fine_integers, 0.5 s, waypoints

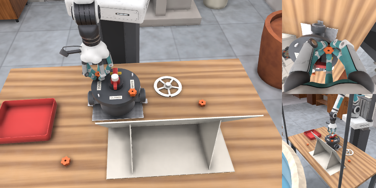R 395 84 126, 0 0 -100, -86 51 0, 23, tips 0 -20 146, 18 -6 147, 10 16 147, -12 17 147, -19 -7 147. Camera 969 345 724, -64 -11 -76, -17 99 1
39513,8357,12600,-15614,27259,-23,2346,0,-1984,14642,1782,-561,14695,993,1583,14683,-1205,1679,14704,-1945,-664,14700

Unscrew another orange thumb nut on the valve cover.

39575,8419,13009,-11054,29345,-10,3451,0,-2690,14546,2610,-808,14587,1516,2207,14567,-1553,2228,14594,-2564,-871,14591
